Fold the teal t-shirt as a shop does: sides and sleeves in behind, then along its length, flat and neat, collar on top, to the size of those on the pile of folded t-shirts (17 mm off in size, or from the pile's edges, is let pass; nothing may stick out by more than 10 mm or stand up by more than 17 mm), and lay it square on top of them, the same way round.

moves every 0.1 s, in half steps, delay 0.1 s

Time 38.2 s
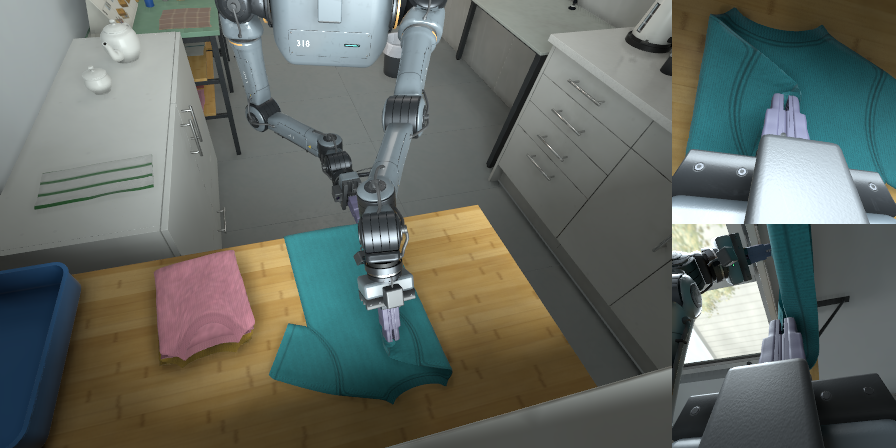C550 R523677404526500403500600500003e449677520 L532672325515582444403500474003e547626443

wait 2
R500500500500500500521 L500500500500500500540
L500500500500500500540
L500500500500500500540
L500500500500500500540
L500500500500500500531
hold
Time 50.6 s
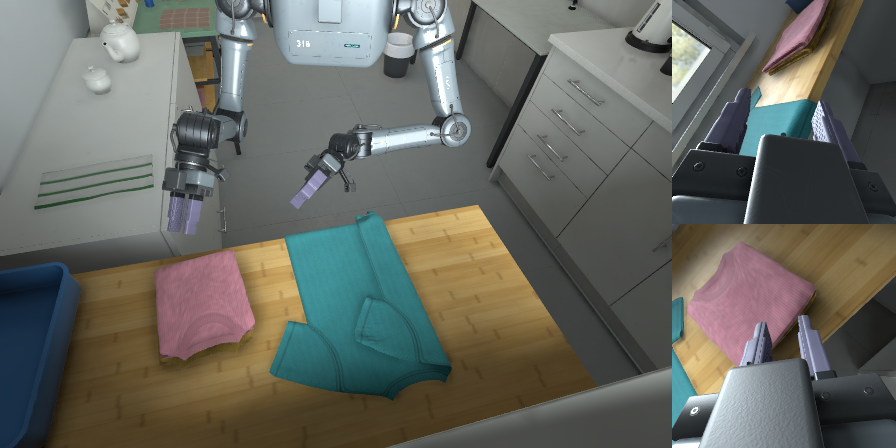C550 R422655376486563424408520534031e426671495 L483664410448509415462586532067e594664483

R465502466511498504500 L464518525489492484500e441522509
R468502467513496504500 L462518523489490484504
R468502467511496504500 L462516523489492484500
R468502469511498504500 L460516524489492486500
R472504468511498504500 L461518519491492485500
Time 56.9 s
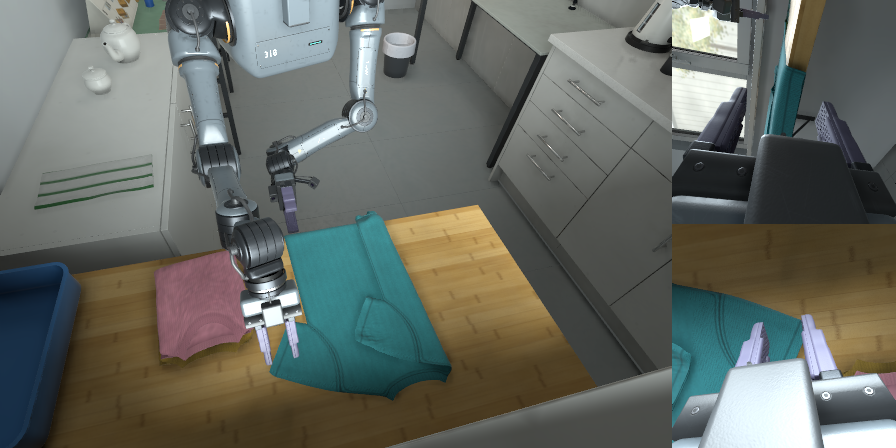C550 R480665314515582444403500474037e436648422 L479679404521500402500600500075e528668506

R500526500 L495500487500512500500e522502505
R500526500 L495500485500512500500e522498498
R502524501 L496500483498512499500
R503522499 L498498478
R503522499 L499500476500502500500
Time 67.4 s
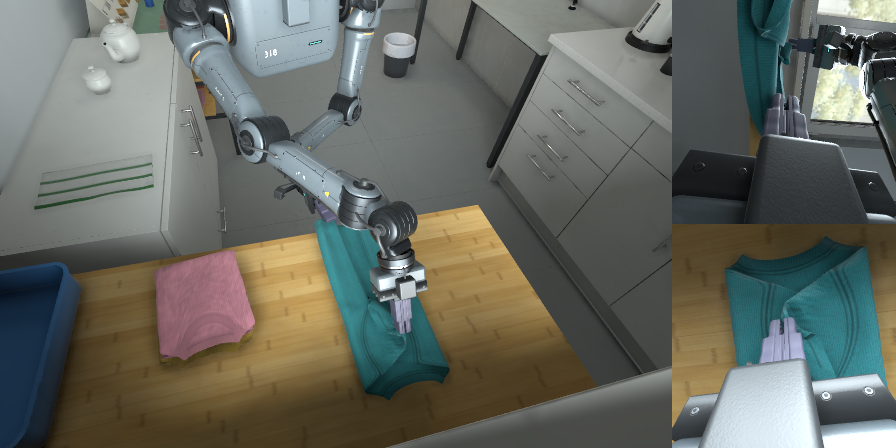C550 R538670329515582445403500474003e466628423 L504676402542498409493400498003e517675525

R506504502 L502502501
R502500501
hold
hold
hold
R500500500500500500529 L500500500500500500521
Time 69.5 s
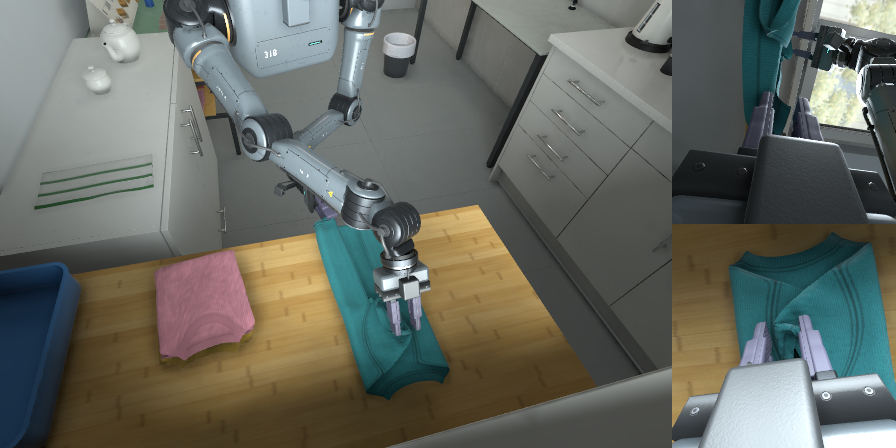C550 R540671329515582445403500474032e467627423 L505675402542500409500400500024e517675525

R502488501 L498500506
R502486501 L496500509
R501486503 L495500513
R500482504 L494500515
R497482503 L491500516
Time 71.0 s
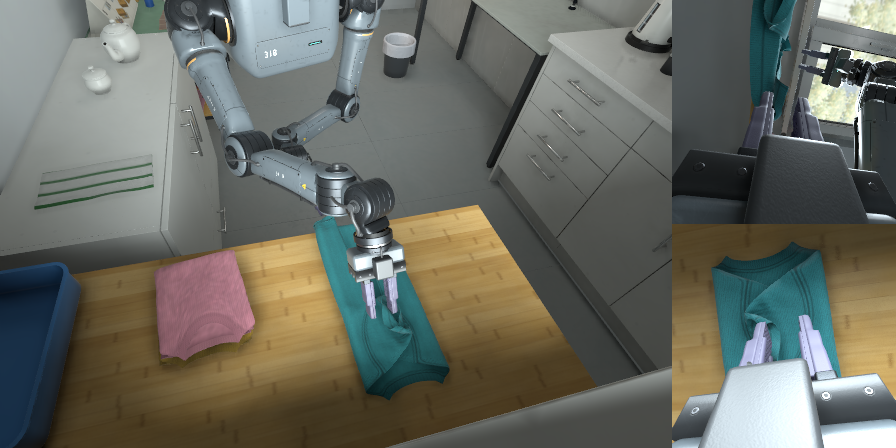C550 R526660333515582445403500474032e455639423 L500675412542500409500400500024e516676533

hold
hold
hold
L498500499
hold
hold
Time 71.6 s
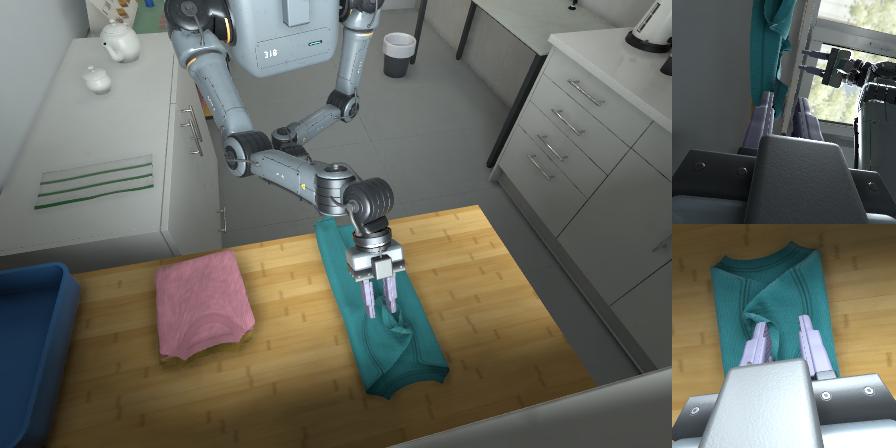C550 R526660333515582445403500474032e455640423 L500675412542500409500400500024e515676533

hold
R495504496500500500494
R492510492500500500484
R489514491
R489516491500500500471
R490522492
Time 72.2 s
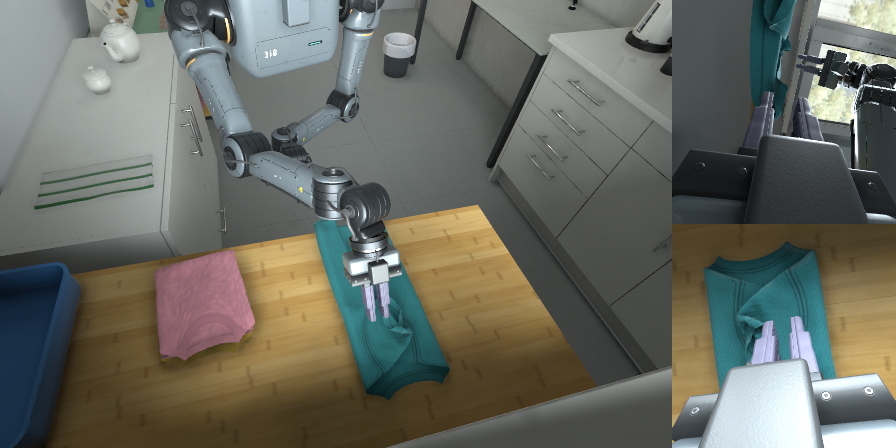C550 R524662331515582445403500474009e454640423 L500675412542500409500400500024e515676533

R493526491
R496530494
R500530496
R501526498
R503522499
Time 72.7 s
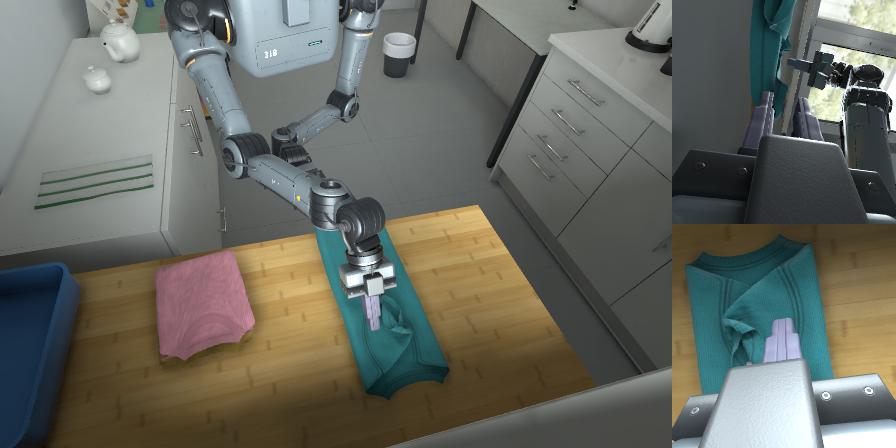C550 R523669329515582445403500474000e454641424 L500675412542500409500400500024e515676533

R502520501
R502514501
R508508501
R514502504
R516500504 L501500498
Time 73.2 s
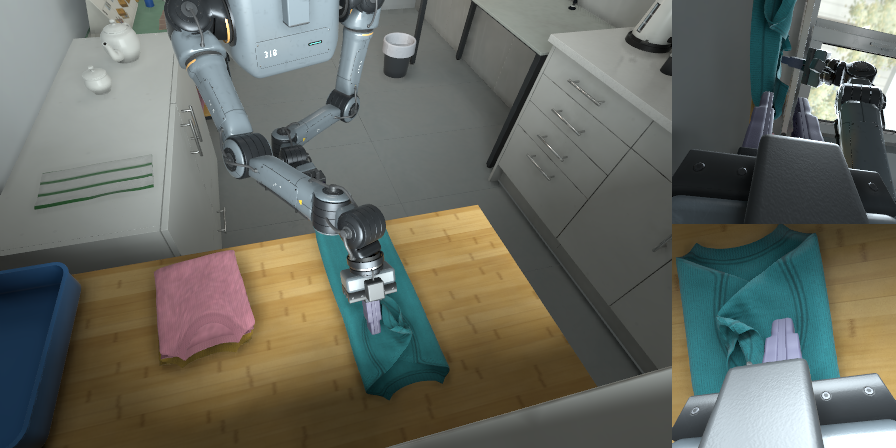C550 R525673330515582445403500474000e454642424 L500675412542500409500400500024e515676533

R516500504
R516502504
R517502505
R517500505
R520500504
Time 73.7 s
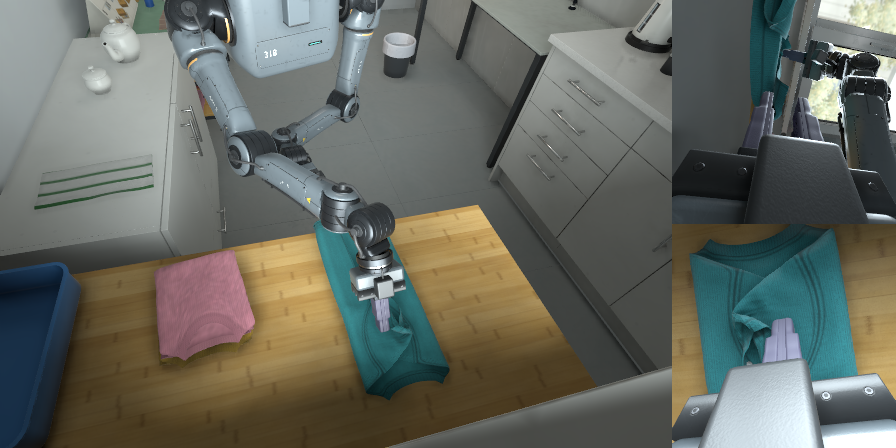C550 R529673331515582445403500474000e457640425 L500675412542500409500400500024e515676533

R520500504
R521500507
R521500507498500499500
R523500507496500500500
R525500508496500500500
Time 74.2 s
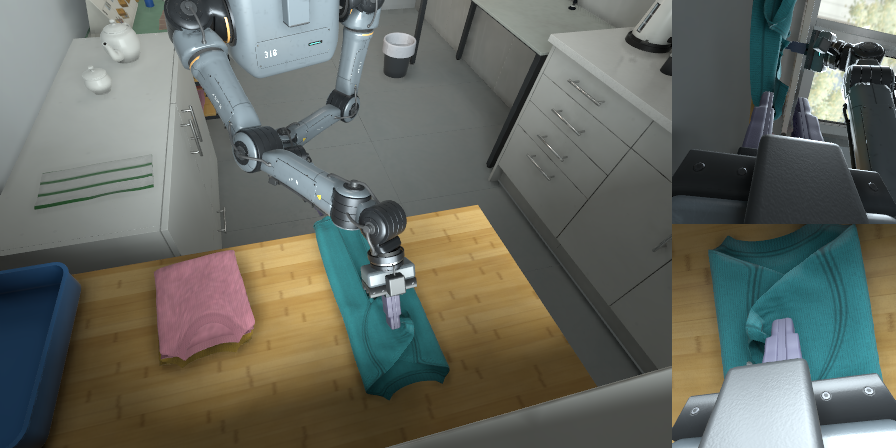C550 R535674332515581444403500474000e460637425 L500675412542499409500400500024e515676533

R525500508496500498500
R524500510496500498500
R524500510496500498500
R528500510
R530498510498500499500
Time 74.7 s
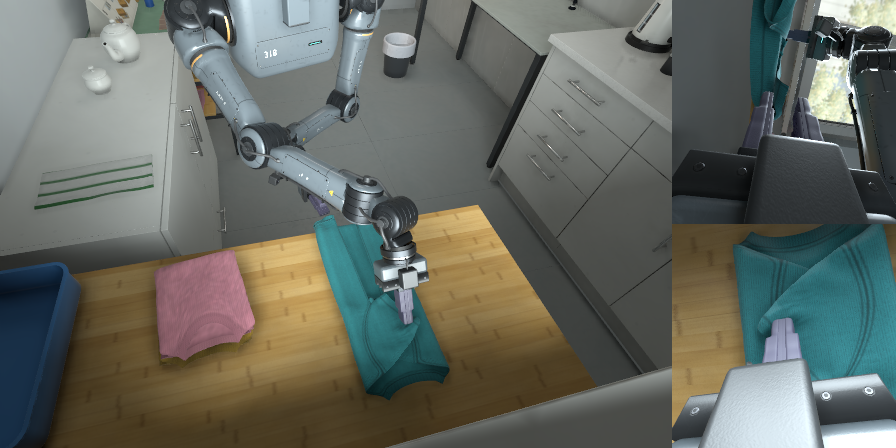C550 R542674335516579441403500474000e464635426 L500675412542500409500400500024e515676533

R531496509
R528498510
R527496509
R520498508
R514494508
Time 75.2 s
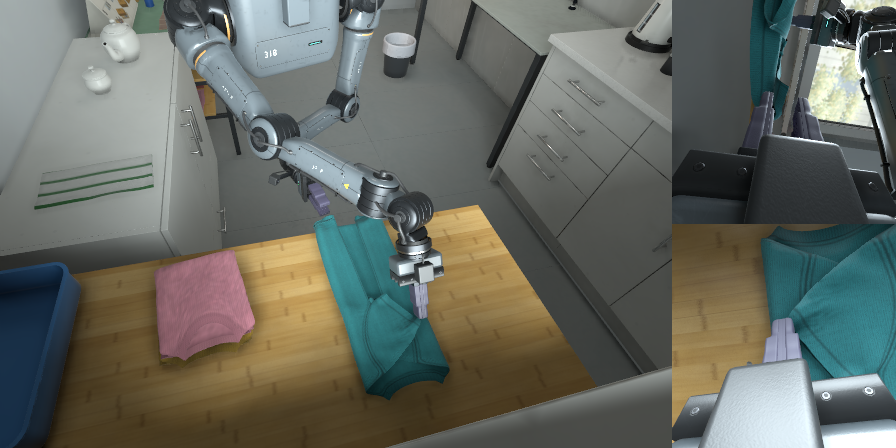C550 R550673337516579440403500474000e470630427 L500675412542500409500400500024e515676533

R508494508
R506490507
R505486509
R504484510
R502484510
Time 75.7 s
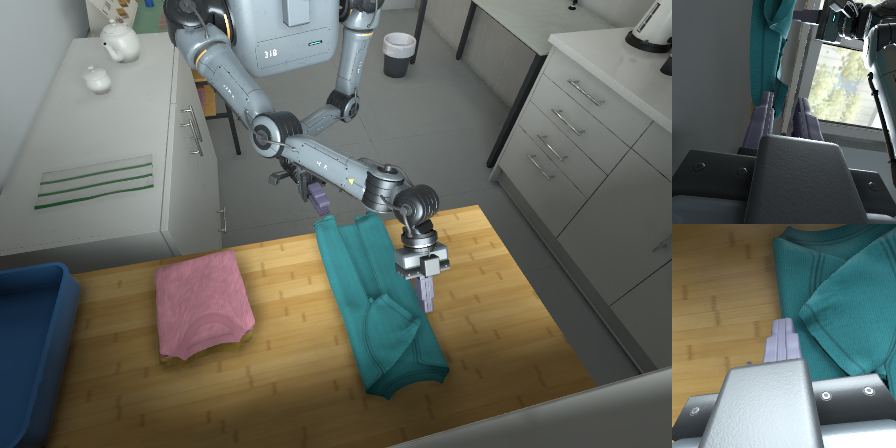C550 R552670340516579440403500474000e472629428 L500675412542500409500400500024e515676533

R501482509
R501482509
R499482508
R499480508
R500480506
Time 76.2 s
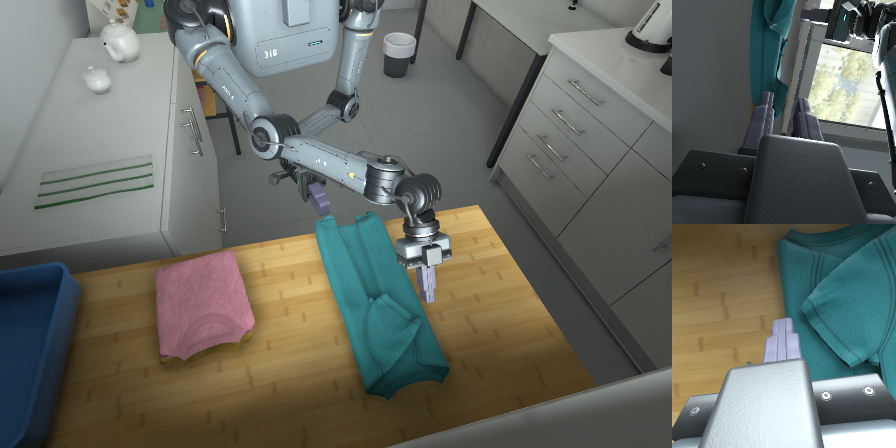C550 R552665342516579440403500474000e471631428 L500675412542500409500400500024e515676533

R500482506
R500488504
hold
hold
R500500500 B499501499
B493505492
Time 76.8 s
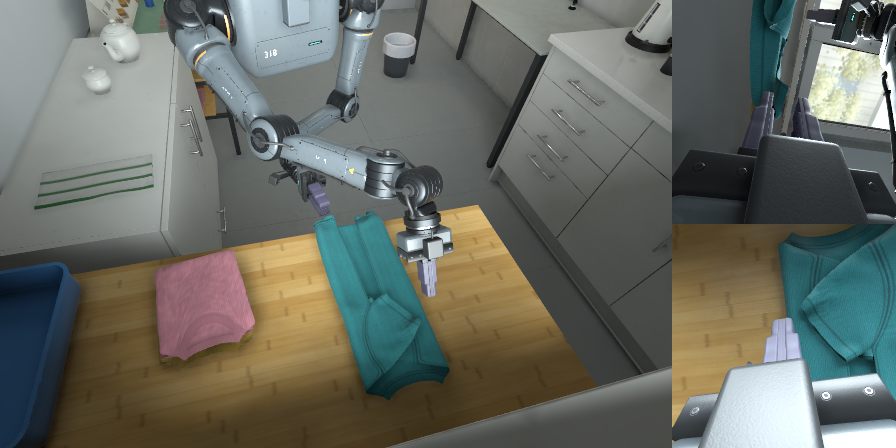C550 R552662343516579441403500474000e470631428 L500675412542500409500400500024e515676533

B482512479
B469521465
L498504512502500501500 B460528454
B456532449
L501500502 B456533448
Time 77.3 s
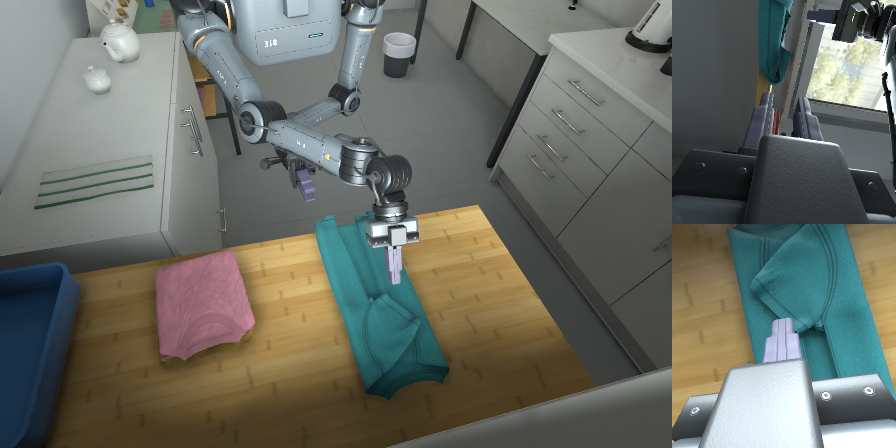C550 R532662353509579439401500486000e462631443 L488675427531500405500400500024e517676543

B460529453
B468523463
B479515476
B492506490
hold
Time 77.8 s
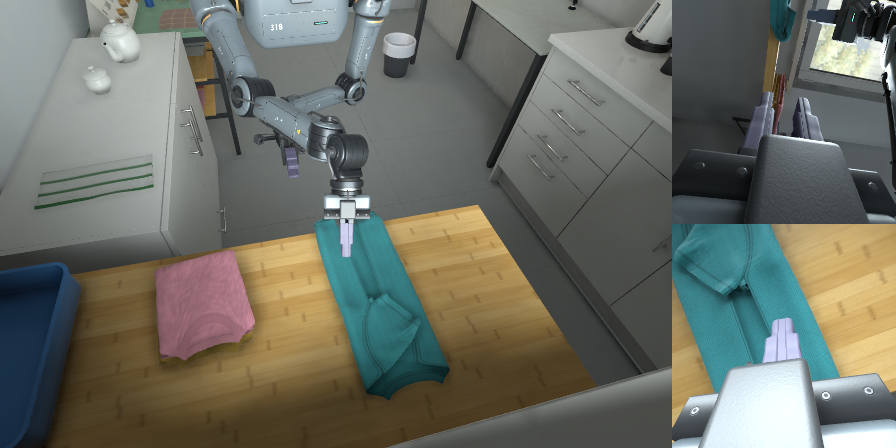C550 R510662368500579439400500500000e453631469 L478675447518500402500400500024e523676559

hold
hold
hold
hold
hold
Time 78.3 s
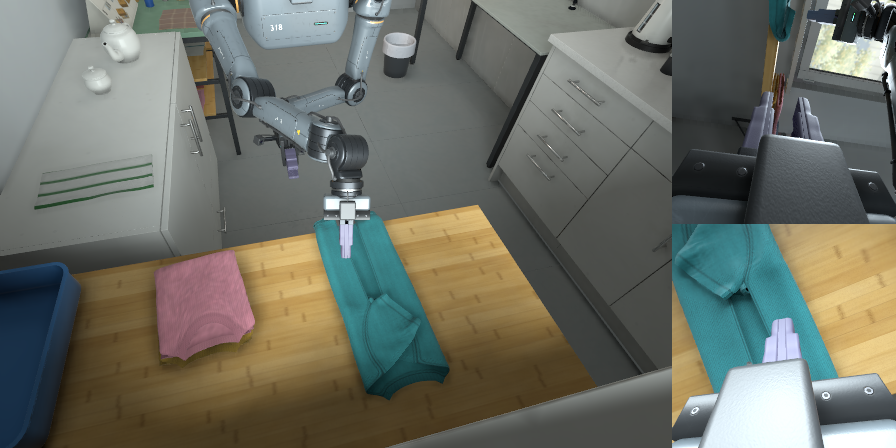C550 R511662366500579439400500500000e453631469 L478675446518500402500400500024e523676558

hold
hold
hold
R495496507496494501510 L508500499501500490500
R488492512489486505507 L517500496503502480503
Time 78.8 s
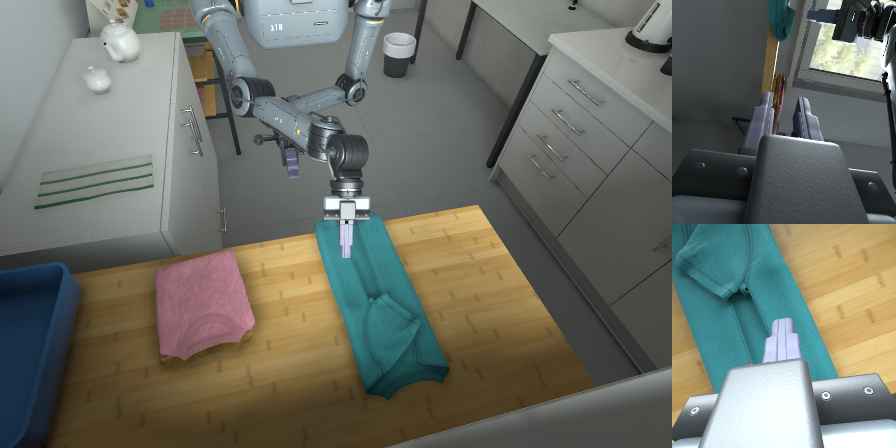C550 R511662366501579438400500499000e453631469 L478675446518500402499400500024e523676559

R486496516487484506500 L519500497501502478500
R488496516489484507508 L518498499501502478505
R488494516489484505500 L521498497501502476500
R486494516487484504506 L521498495501502476506
R486494516487482506500 L519500497503502476500
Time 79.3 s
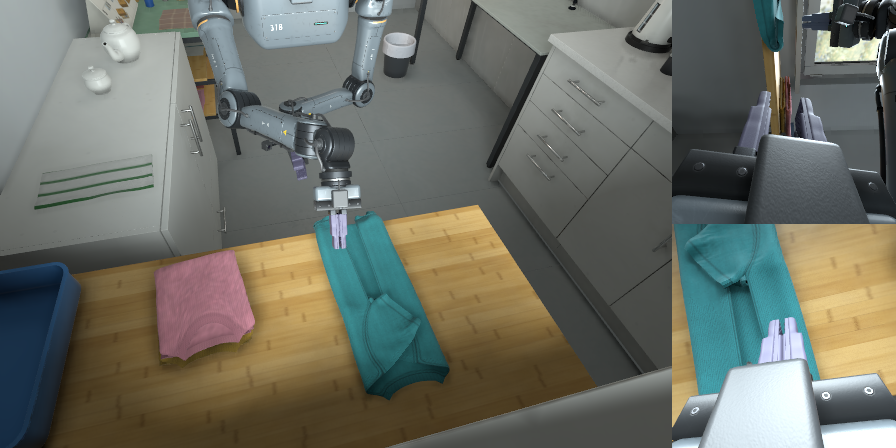C550 R507660371507571430401494484004e442642471 L483674445516498401477403498030e530677558

R487494518487482506508 L519500497503502476500
R487494518487482506500 L521500497502502474500
R487496518487482506500 L521500495502502474504e534498487
R487496518485482506500 L521502495504502474500
R487494518485482506505 L521500495504502472500
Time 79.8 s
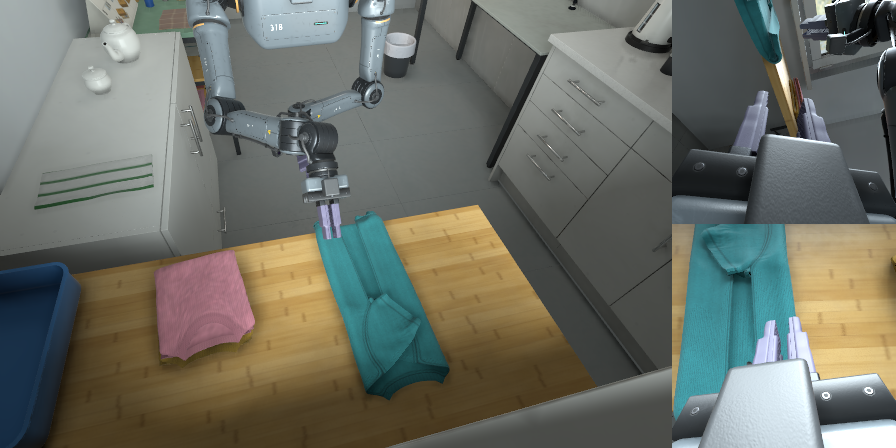C550 R503658376515562423406485469012e431650475 L489675443513497401454411497034e538677555

R487494520485480506500 L521500497502502470500
R489496523485478506503 L521500495502504470504
R489498521485478508500 L521500495502504470500
R487496520483480508504 L523500495502502470500
R489496523483478508500 L523500493502502468500
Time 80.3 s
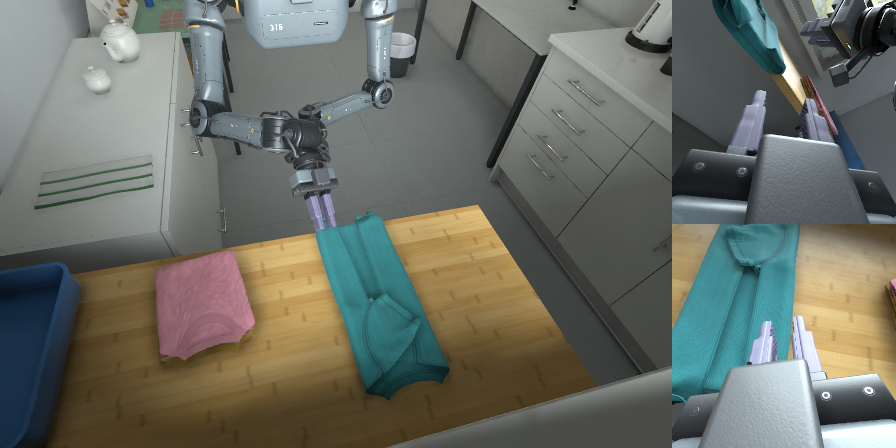C550 R500657382527552419415473454024e418655479 L495675442509496401431428496038e547676554

R488496525483476508503 L521500493504502468504e536492485
R490496525483476508500 L521500493505502466500
R490498525483476508503 L521500493503504466500
R492496527483476508500 L521502493503504466500
R492498529483478508504 L521502493503502464505
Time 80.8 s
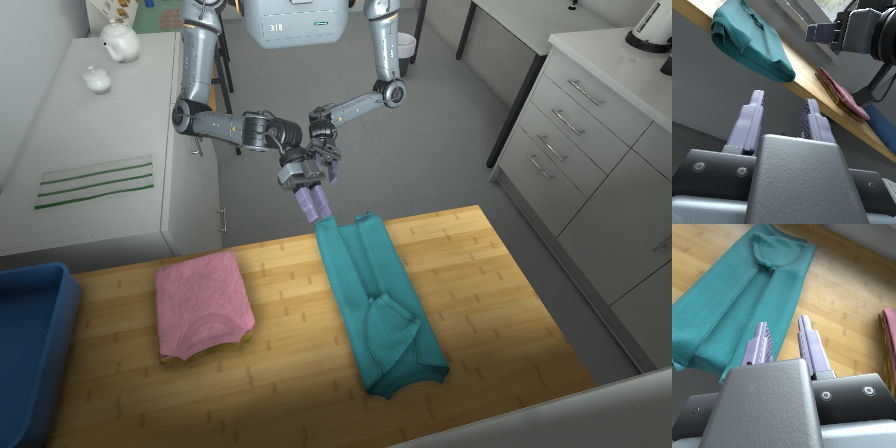C550 R497656389542541419430458443030e404658484 L501675440505497400412453497042e557674551

R492500529481484509500 L521500491503502464500
R490502529478490511505 L519502491503504464500
R490504529478492511500 L519502491503504464500
R490506531479492509504 L519502491503502462504e530484484
R487508533478492511500 L518500490503502462500
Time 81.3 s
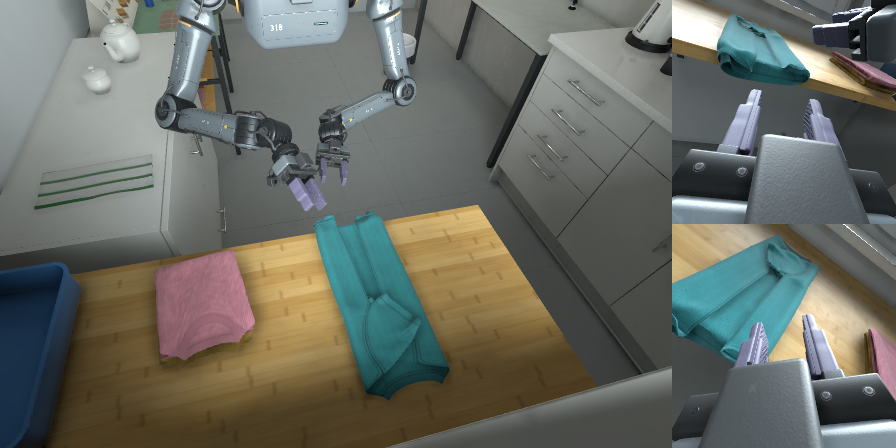C550 R494656397549530418442441444043e392657487 L506675438502499400401487498051e565671549

R487512533478492511504 L518502488503502464503
R489514533478492511500 L518502490501500464500
R492514531478492511504 L516502490501500462500
R492516529478492511500 L516502490501500462500
R492516527479492509504 L516500488501500464505
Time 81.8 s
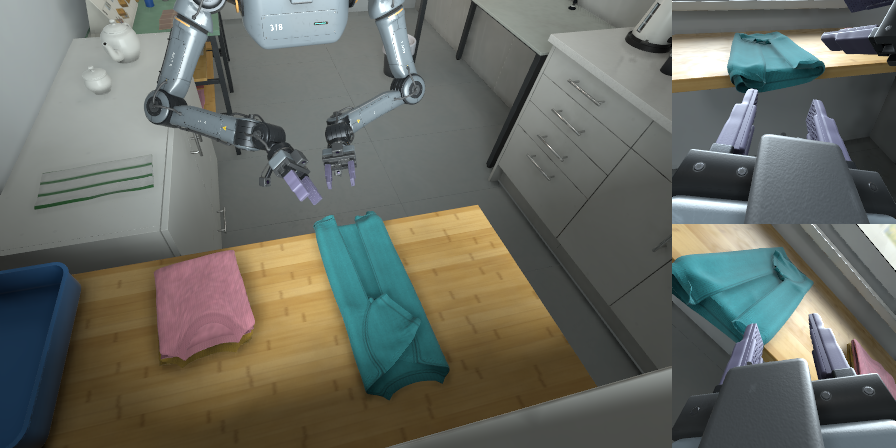C550 R491660406553518417453425454051e384656493 L511676435501500400403523499054e571667545

R494518525479492509500 L516502490501500464500e516488484
R495516522478494511503 L516502490501500464500e516486484
R498516516480494511500 L516502488501500466500e514488488
R498516512481492509503 L514500488501500466505e512490488
R497516506482494510500 L514502490501500466500e510490489
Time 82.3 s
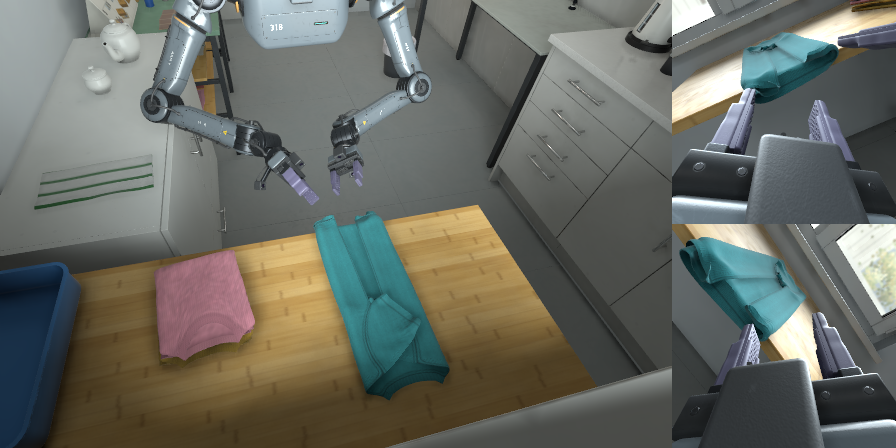C550 R490664412557507418464412467061e380657497 L515676432501500400416555500063e576664541

R499514504486498512503 L514502490500500468500e510490489
R502514502488502512500 L514502490500500468500e510490489
R502514500490504511500 L512502489500500470504e508492489
R504514503490504511500 L512502489500500470500e508492489
R504514501490504513504 L509502491500500470500e507492491
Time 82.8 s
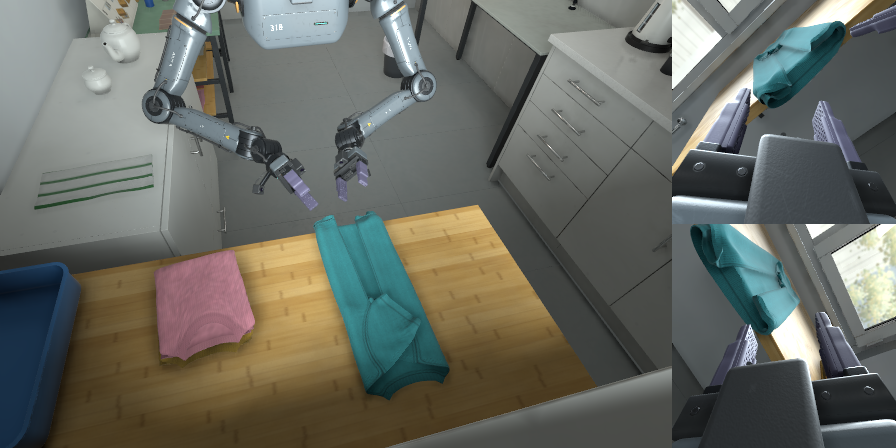C550 R490668413557503418474406479064e380658497 L519677429501500400437578500068e578661538

R504516501492504513500 L509502491500500472500e505490491
R504514501492504511500 L510502489500500474504e506490489
R506514503493504509500 L508502489500500474500
R506512503493504509504 L507502491500500474500
R506512503492504511500 L507502493502500474500
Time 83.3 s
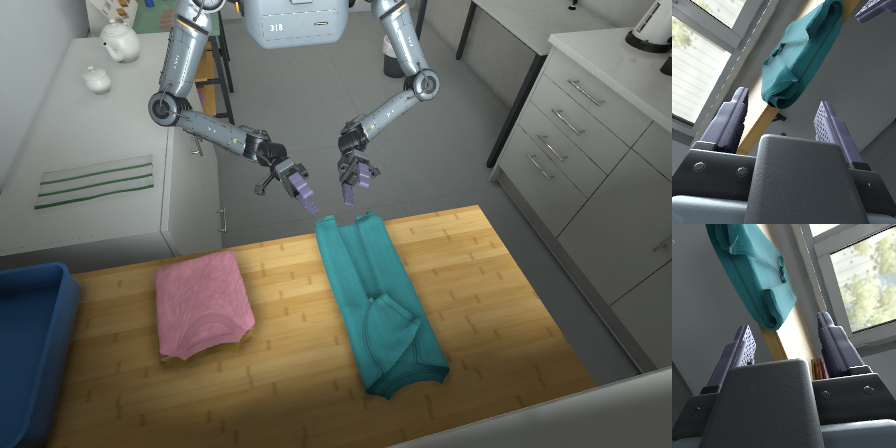C550 R491672413554502416484402487072e384660498 L521677426501500400460592499072e580659536

R506514501492504511500 L507502491502500474503
R506514501493504509500 L507502491499500476500
R506512501493504509504 L507502491499500476500
R506512501493504509500 L505502491501500476500
R508512501493502509500 L505502491501500478503
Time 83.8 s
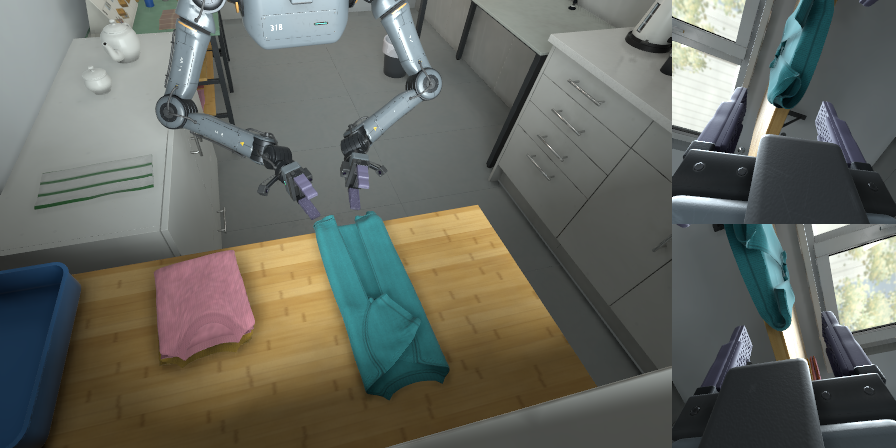C550 R493676414550501414493400495076e388662499 L523678424501500400483599500075e581657534

R510512503493502509500e515502494 L505502491501500478500
R506510501493504509500 L503502492501500480500
L501500496500500488500
R502502500500500502503
R500502500500500500500 L500500500
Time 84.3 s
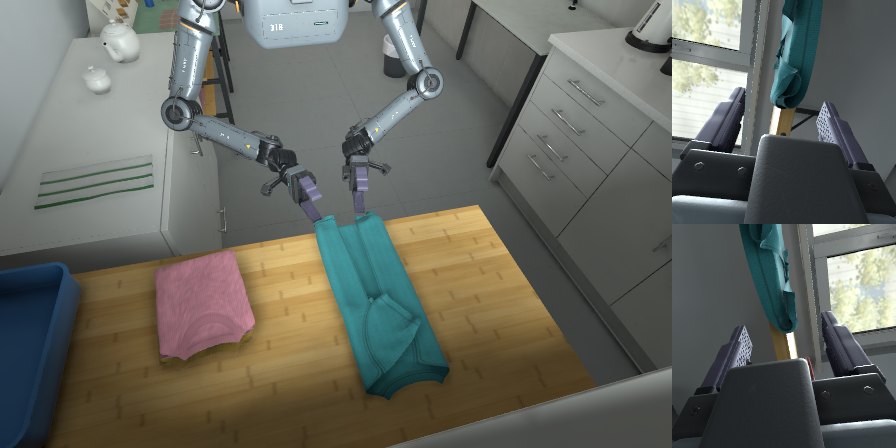C550 R495678414548500412500400500076e391663498 L524678422501500400500600500078e582656532

R500500500
hold
hold
hold
R501502494 L501502494
R504504488 L502504486
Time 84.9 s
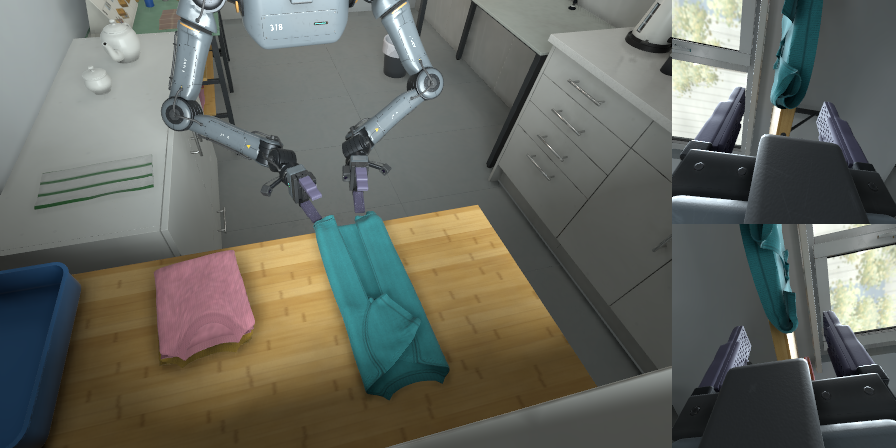C550 R495678414548500412500400500079e392663498 L524678422501500400500600500078e582656532

R507504481 L503506478
R505506477 L504506474
R506506473 L506506471
R510504471 L507504467e493492479
R511500467 L509502463
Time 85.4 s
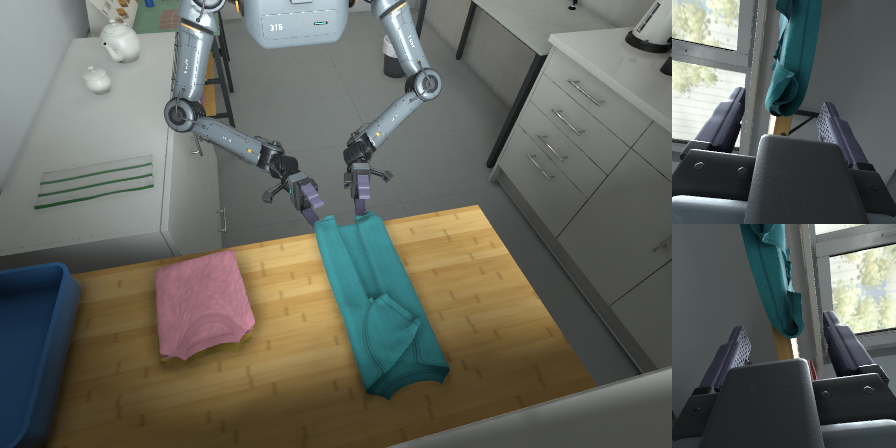C550 R496680408548500412500400500079e394663496 L525680415501500400499600500078e580656529

R509500467 L509502463
R506500471 L508500469
R505500477 L508502475
R506500483 L507502479
R504500486 L504500484
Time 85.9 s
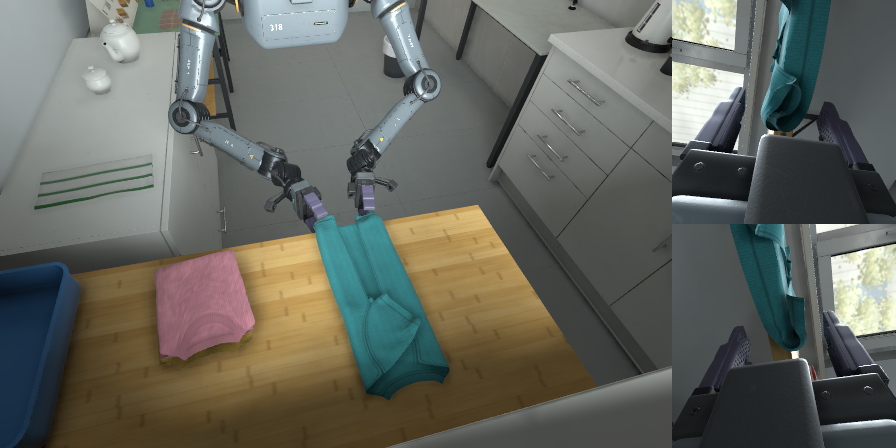C550 R499680400548500412500400500079e399663492 L528680406501500400500600500078e578654525

R501500492 L501498492
L500500498
R500500500
hold
R500500500500500500491 L500500500500500500491
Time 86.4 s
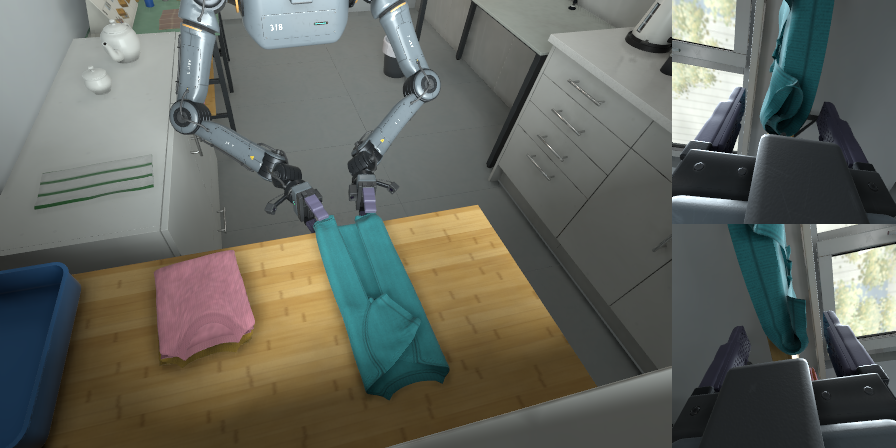C550 R499680399548500412500400500079e400662492 L528680405501500400500600500078e577654524

hold
hold
hold
hold
hold
R500500500500500500490 L500500500500500500491
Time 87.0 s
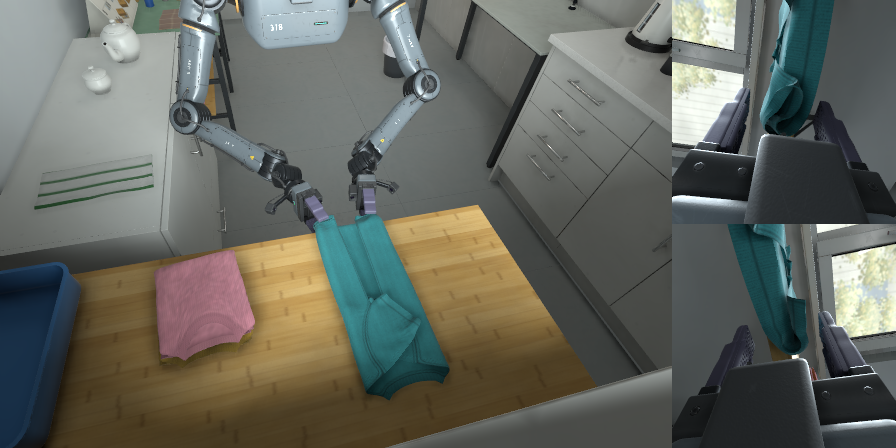C550 R499680399548500412500400500070e400662492 L528680405501500400500600500069e577654524

hold
R500500500500500500491 L500500500500500500491
L500498502
R500498500500500500491 L500498502500500500491
L500498502
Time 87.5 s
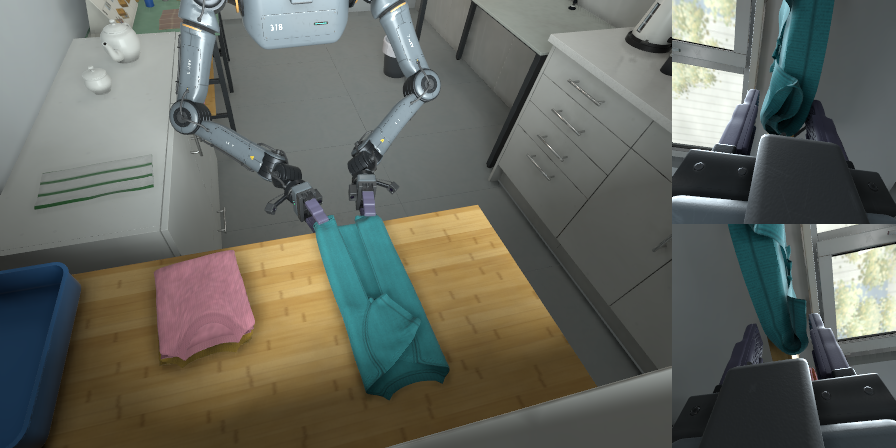C550 R499680399548500412500400500051e400662492 L528680405501500400500600500051e577654524

R500498500500500500490 L500498502500500500490
R500498500 L500498502
R500498502500500500490 L499498504500500498490
R500498502 L497496504
R500498502500500500490 L498496502500500500490
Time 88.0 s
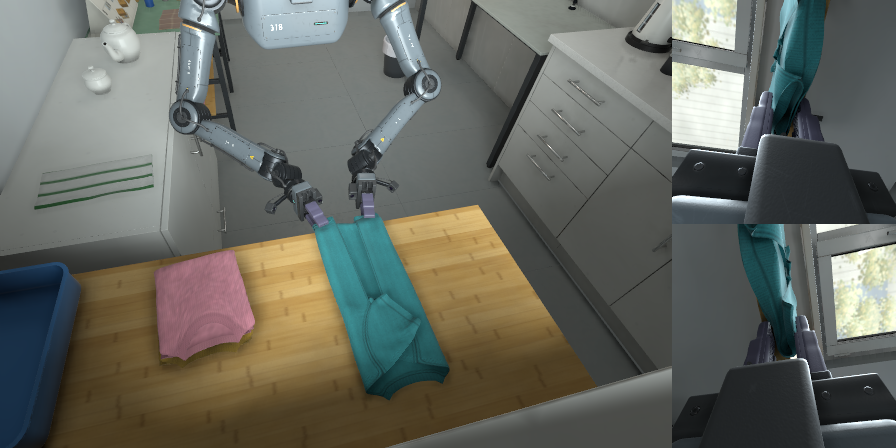C550 R499679399548500412500400500022e399662492 L528679406501500400500600500022e578654524

R500498500500500500490 L500496502500500502490
R500498500500500500494 L500496502500500500494
R500498502500500500494 L500498502500500500494
R500498502 L500498502
hold
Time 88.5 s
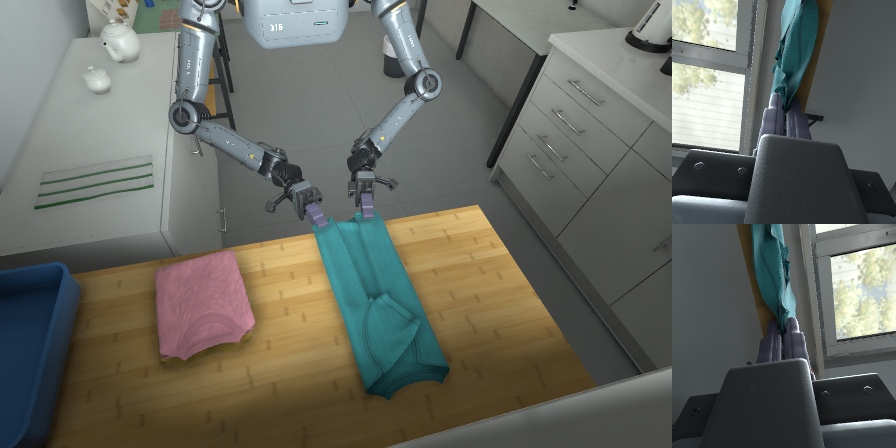C550 R499678399548500412500400500007e399662492 L528678406501500400500600500006e578653524

hold
hold
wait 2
R497498506502500500500 L499498506
R497496510504500501500 L498496512504500501500
R496494512504500501500 L496494514
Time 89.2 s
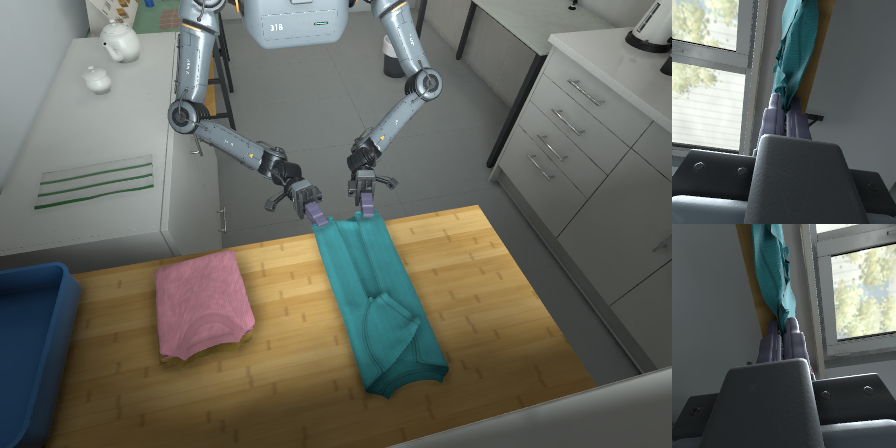C550 R499678400548501412500400499007e399662492 L528678407501501400500600501006e578653525

R498494514504500501500 L496494514504500501500
R496492514504500501500 L496494514506500501500
R496492514506500503500 L496492514506500501500
R496492514506500503500 L496492514504500501500
R496492514506500501500 L496492516504500503500
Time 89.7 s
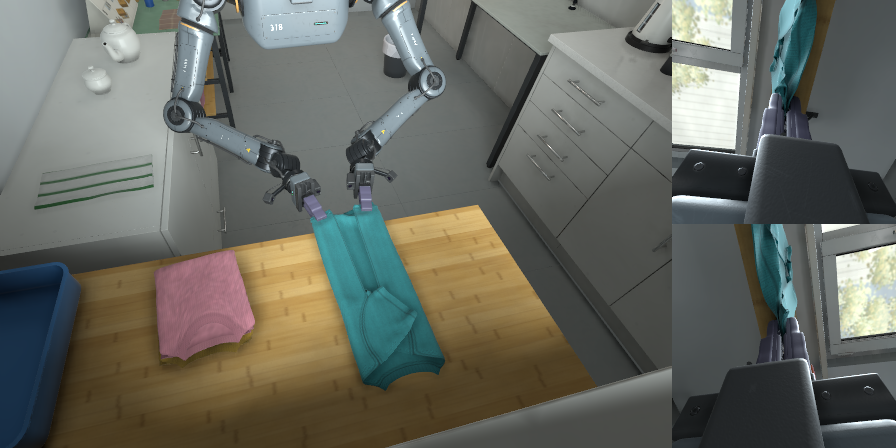C550 R498676404548506413502400495007e395662493 L526676411501506400499600506006e582653526

R496492516506500501500 L496490518506500503500
R496490518506500501500 L496490518508500501500e514490502
R496488518506500501500 L496488518508500501500
R496486518508500503500 L496486518506500501500
R495486520508500503500 L496486518506500501500
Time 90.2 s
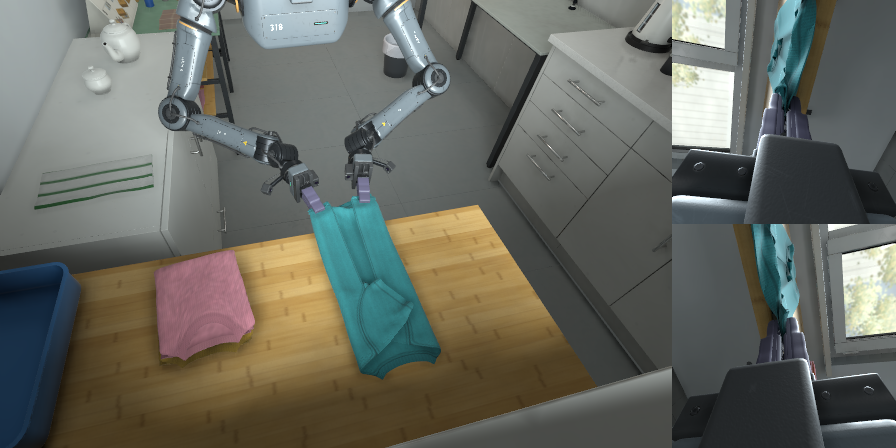C550 R497673408548511413503401489007e392661494 L525673416501512401497599512006e585651528

R495486520508500501500 L495486520508500503500
R495484520508500501500 L493484519510500503500
R495482520508500501500 L493482519510500503500
R493482519510500503500 L495480520510500501500
R493480519510500503500 L495480522510500501500
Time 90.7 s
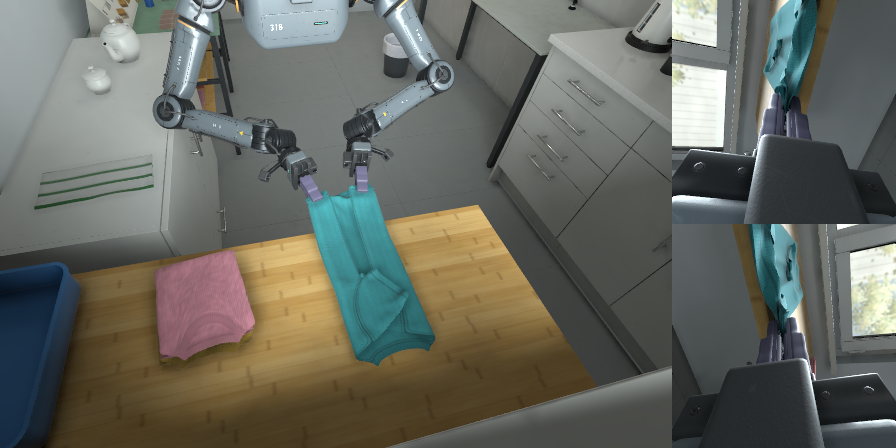C550 R495669414548519414505402481007e388660494 L524669421501520402495598520006e588650530

R495478522510500501500e487490492 L493478521510500503500
R495478522510500501500 L495478520510500503500
R495478520510500503500 L495478520510500503500
R495476520510500503500 L493476519510500501500
R495476520510500503500 L495476520510500501500
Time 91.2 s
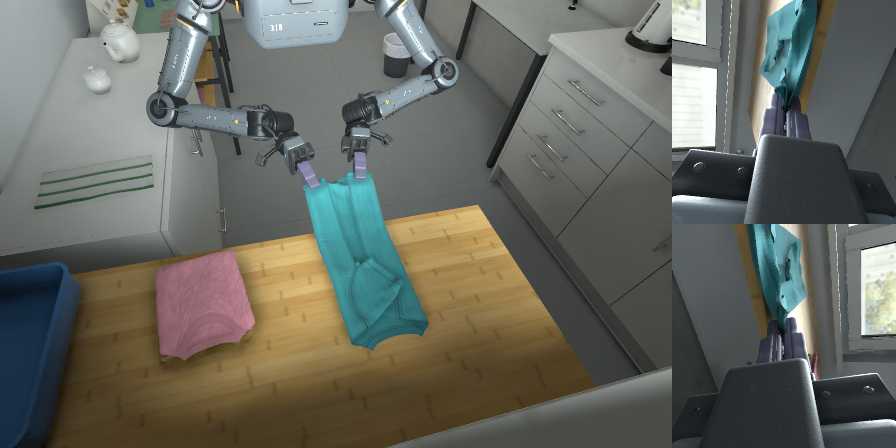C550 R494663419547528416508404472007e385657493 L522663427500529404492595529006e591648531

R496474518510500501500 L496476518510500503500
R496476516510500501500 L496478518510500503500
R496478516510500503500 L496476516508500503500
R496476514510500503500 L494478513508500501500
R498478512510498501500 L494478511510500501500
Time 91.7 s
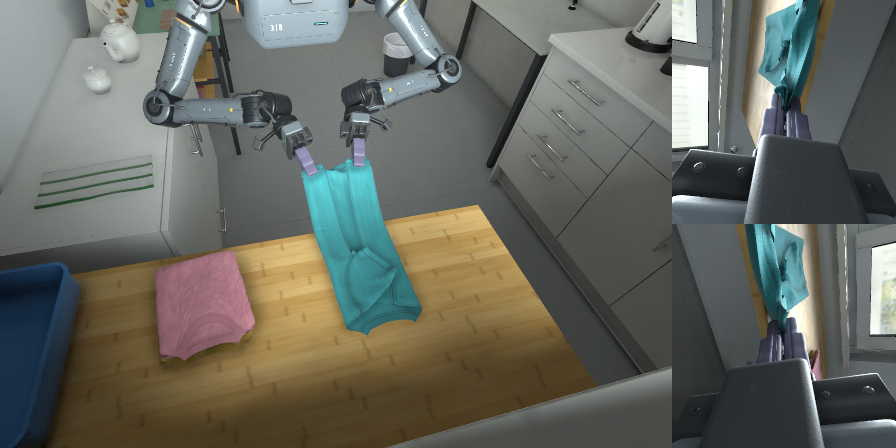C550 R492656424546537419510408463007e383656492 L521656432499537407490593536006e593646532

R499480510508498501500 L497478510510500503500
R499480510508500503500 L497480508508500503500
R499480510508500503500 L497480508508500503500
R499480508508500501500 L499480508506500501500e478528515
R499482506506500501500 L497482508506500501500e472530514
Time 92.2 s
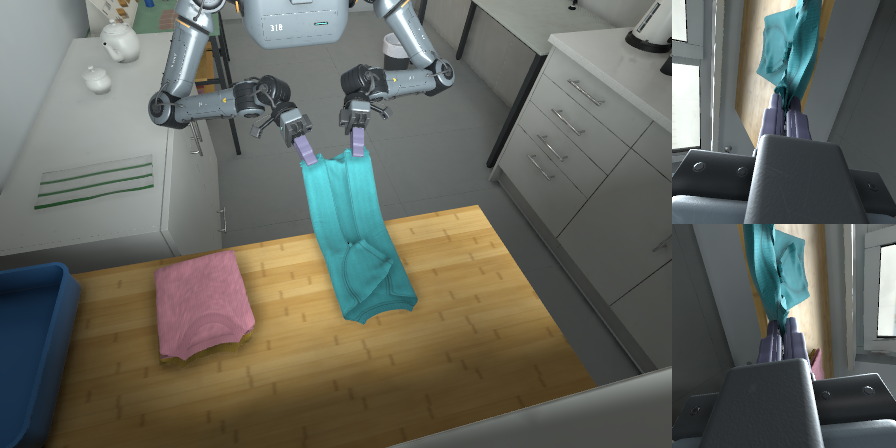C550 R492650427546544423512411456007e385658494 L520650434499544410488589544006e590651535

R499482506506500501500 L499482506506500501500
R499482506506500503500 L499484504506500501500
R499486506506500503500 L499486504506500503500
R499486504506500501500 L499486504506500503500
R498486502506500501500 L499486504504500501500
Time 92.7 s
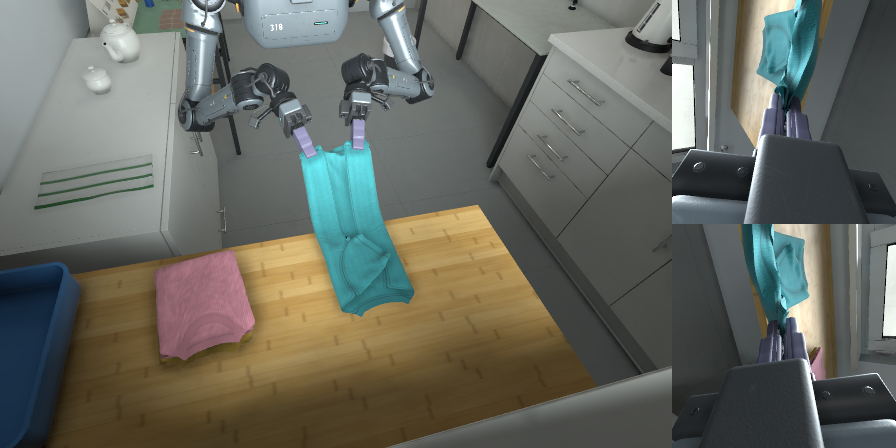C550 R491646428545549425513413452007e400669504 L520646436498549413487586549006e578662540

R500486502 L499484504504500501500
R500488502504502503500 L500486502504500501500
hold
L500498500
hold
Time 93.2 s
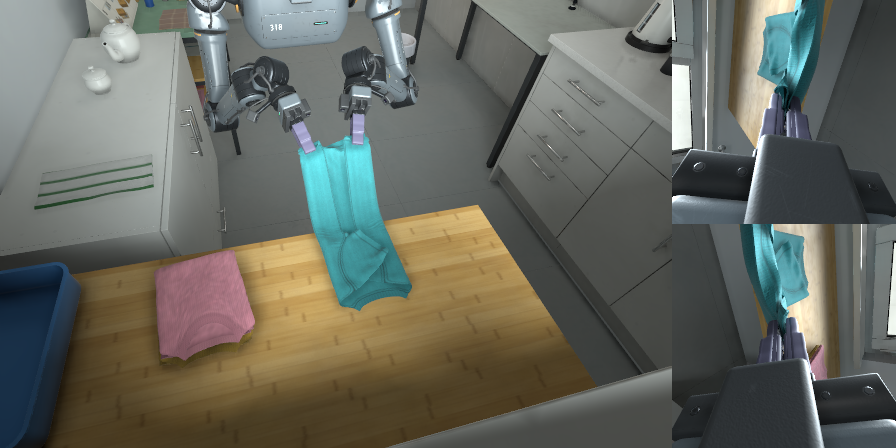C550 R491643429544552427514415449006e417674512 L519643436497551414486585551006e566668541

hold
R500498500
hold
hold
hold
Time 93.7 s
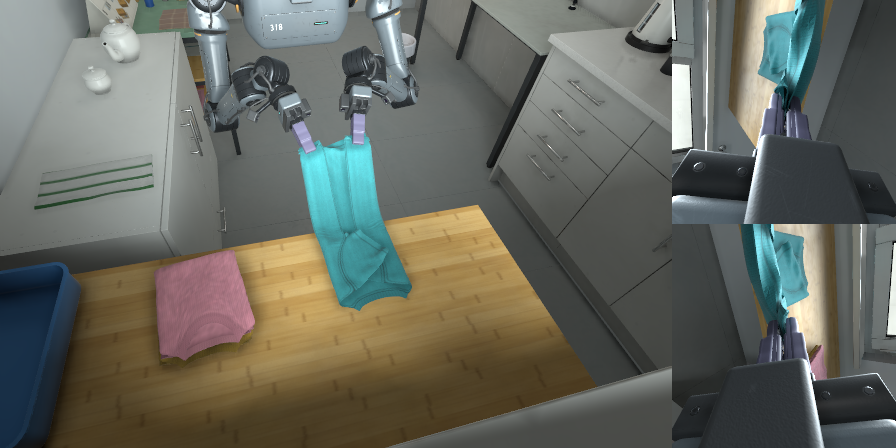C550 R491643429544552427514415449006e417674512 L520643436498551414486585551006e566668541

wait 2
B501500500
B508500500
B521500500
B536500501
B548500501
B554500501
